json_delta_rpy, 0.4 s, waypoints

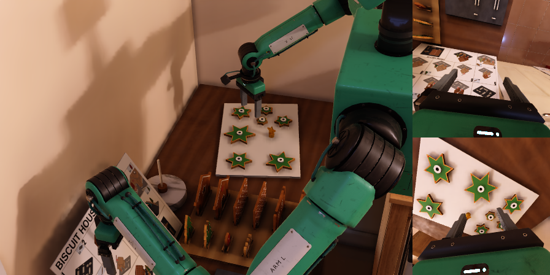R 492 -485 118, -1 1 -100, 76 -65 -1, 73. L 584 324 272, 0 0 -100, 0 100 0, 110. Base. Camera 60 1071 1329, 28 -72 -64, -95 -32 -6

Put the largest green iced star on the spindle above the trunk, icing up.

{"right": {"position": {"x": -1.0, "y": -1.0, "z": -73.5}, "rotation": {"roll": -0.1, "pitch": -0.3, "yaw": -0.2}}, "left": {"position": {"x": -0.2, "y": 0.3, "z": 0.0}}, "base": {"forward": 0.0, "left": -0.1, "turn_left": 0.0}}
